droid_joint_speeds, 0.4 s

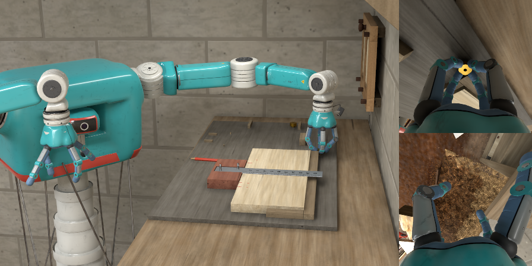R joints 91 62 -61 102 -78 100 -135, 464 -227 142, 0 1 -100, 96 29 1, 70, tips 0 -42 123, 96 0 108, 0 42 123, -96 0 109. L joints 68 78 -61 53 -87 90 39, 506 615 30, -1 0 -100, 67 74 -1, 17, tips 0 14 122, 15 0 122, 0 -16 122, -16 0 122. Torso joints 324. Base. Camera 1768 -775 645, -77 56 -29, 60 80 -3

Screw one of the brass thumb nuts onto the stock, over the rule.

[0.00, 0.00, 0.00, 0.00, 0.00, 0.00, 0.00, 0.44, 0.000, 0.000, 0.000, 0.000, 0.000, 0.000, 0.000, 0.000, 0.000, 0.000, 0.000, 0.000, 0.26, 0.09, 0.03, 0.11, -0.03, 0.28, 0.19, 0.98, 0.000, 0.020, 0.020, 0.022, 0.000, 0.032, 0.000, -0.022, 0.032, -0.025, 0.000, 0.032, 0.000, 0.000, 0.000, 0.000]
